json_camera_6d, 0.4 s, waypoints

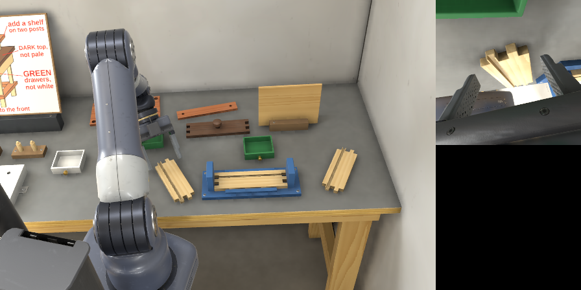R -156 45 1343, 36 93 7, 89 -36 29, 82. Base. Camera 984, -6 -72 -69
{"arm": {"position": [-0.156, 0.045, 1.343], "rotation": [-0.294, 0.036, 0.955, 0.887, -0.363, 0.287], "gripper": 0.082}, "base": [0.000, 0.000, 0.000]}

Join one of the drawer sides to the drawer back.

{"arm": {"position": [-0.149, 0.061, 1.344], "rotation": [-0.294, 0.036, 0.955, 0.887, -0.362, 0.287], "gripper": 0.082}, "base": [0.000, 0.000, 0.000]}
